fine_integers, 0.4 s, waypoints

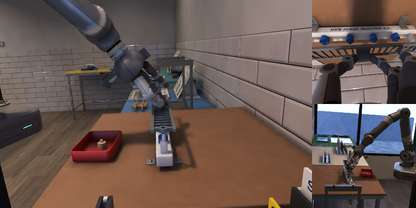R 560 247 134, 51 30 -80, -36 93 12, 30, tips 0 -28 175, 30 95 176, 0 25 177, -30 104 173. Camera 799 -387 296, -35 90 -25, 93 35 -5
56027,24743,13375,-4103,24969,3049,2985,0,-2777,17543,3034,9510,17592,0,2538,17738,-3034,10406,17279

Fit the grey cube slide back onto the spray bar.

55959,24752,11498,-4096,24966,3049,1536,0,-906,16881,3034,9471,17610,0,-331,16568,-3034,10816,16990
